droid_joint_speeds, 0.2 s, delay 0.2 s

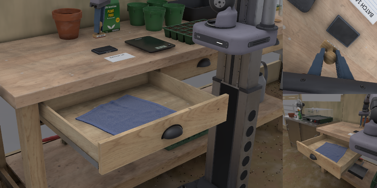R joints 62 53 56 0 64 -2, 340 -518 974, 6 -11 -99, 86 51 0, 30. Torso joints 846. Camera 1342 1077 1473, -57 -71 -41, -78 62 1

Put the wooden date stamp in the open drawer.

[-0.36, -0.52, 0.95, -0.04, -0.44, 0.47, 0.84, 0.000]
